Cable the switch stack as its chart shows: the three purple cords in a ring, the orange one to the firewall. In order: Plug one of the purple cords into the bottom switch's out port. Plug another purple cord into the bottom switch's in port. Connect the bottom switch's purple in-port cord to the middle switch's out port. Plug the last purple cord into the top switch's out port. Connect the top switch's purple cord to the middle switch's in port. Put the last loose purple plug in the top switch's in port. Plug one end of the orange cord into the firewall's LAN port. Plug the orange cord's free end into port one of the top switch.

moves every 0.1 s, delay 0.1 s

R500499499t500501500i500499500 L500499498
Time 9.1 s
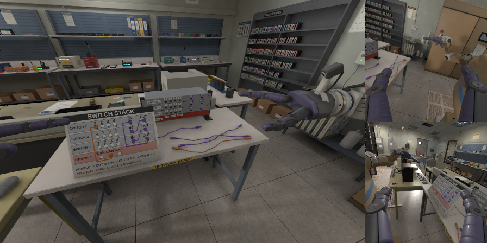C532 R540530320400507505504491600126t500426646i500574647e624566281 L441529293593507537537470412126t500575646i500426647e357556223 E490532

Rt500512500i500488500
R501499498
Rt500510499i500490499
Rt500507499i500490499
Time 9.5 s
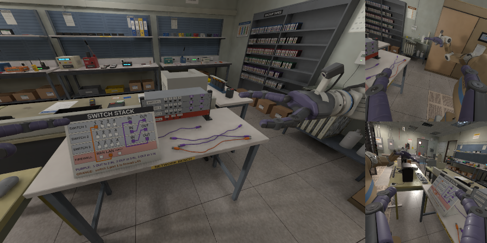C532 R540530320400507505504491600109t500437646i500562647e624566281 L441529293593507537537470412126t500575646i500426647e357556223 E490532

Rt500506500i500489500
Rt500506500i500488500
R501498499t500506500i500488500
Rt500507500i500488500
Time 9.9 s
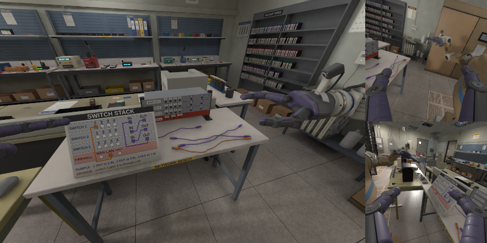C532 R540530320400507505504491600089t500444646i500550647e624566281 L441529293593507537537470412126t500575646i500426647e357556223 E490532

Rt500508500i500488500
R499500499t500508500i500488500
R497501501501500499500t500508500i500488500
R494503503502500499500t500508500i500488500
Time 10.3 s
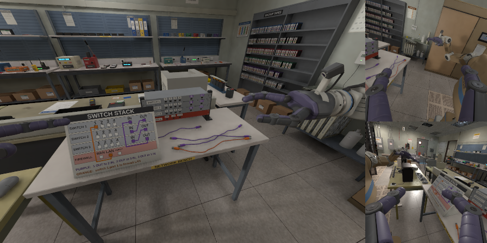C532 R540530320400507505504491600065t500454646i500536647e624566281 L441529293593507537537470412126t500575646i500426647e357556223 E490532

R492506505503500498500t500508500i500488500
R489509507504499497500t500511500i500495500
R485512509506499496500t500512500i500495500
R482515510507499494500t500512500
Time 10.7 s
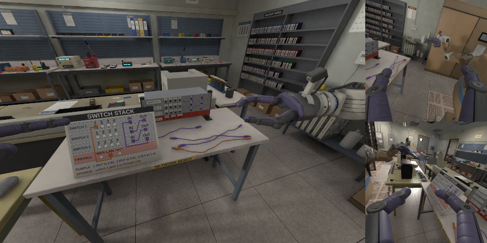C532 R536534324401511504503486599043t500465646i500525647e623565283 L441529293593507537537470412126t500575646i500426647e357556223 E490532

R479519511508499493500t500502500i500495499
R477523512509498492500t500511497i500481494
R476528512511498489500t500503499i500497499e489490516
R476531512512498487500t500514496i500485494e490487515
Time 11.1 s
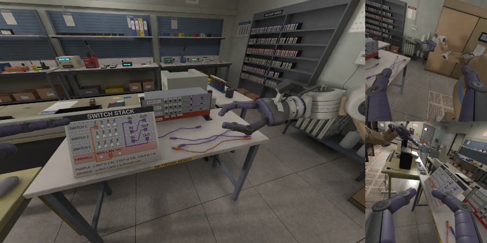C532 R526544329402521503497474596021t500476645i500514644e618563289 L441529293593507537537470412126t500575646i500426647e357556222 E490532

R477535512514497485500t500500502i500509503e488487516
R479540512516495483500t500498502i500509503e487484517
R484543512517494481500e487482516
R489545512518494479500e486480516
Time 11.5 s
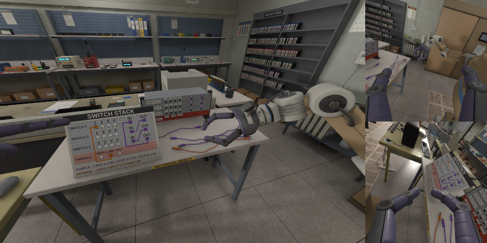C532 R516562335410543504483455588024t500479646i500519646e613557296 L441529293593507537537470412126t500575646i500426647e357556222 E490532

R496547513519493476500e485479515
R505549516520492474500e485477514
R515547518520491473500e486476512
R524543519519490471500e485474511
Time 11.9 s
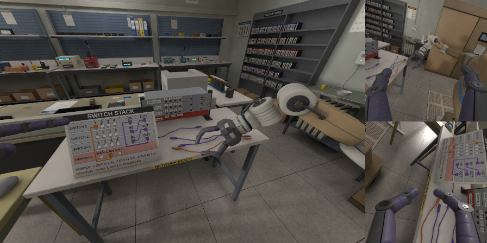C532 R516584342429570511454444569028t500477646i500522647e608548302 L441528293593507537537470412126t500575646i500426647e357556222 E490532

R527536519517489470500e481470511
R521523515513490472500e476466512
R513507510508494475500e467458511
R510495509505498476500e459453509
